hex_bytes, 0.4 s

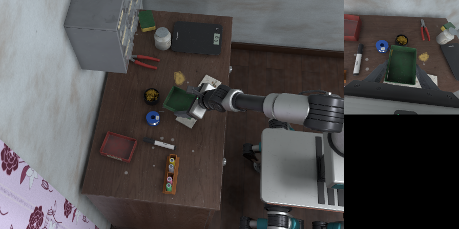R 20 1347 703, -45 81 37, 47 -13 87, 90. Camera 1425, -2 90 44, 100 2 0

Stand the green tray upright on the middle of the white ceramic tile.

5C5ABA8C287D7E58EE584
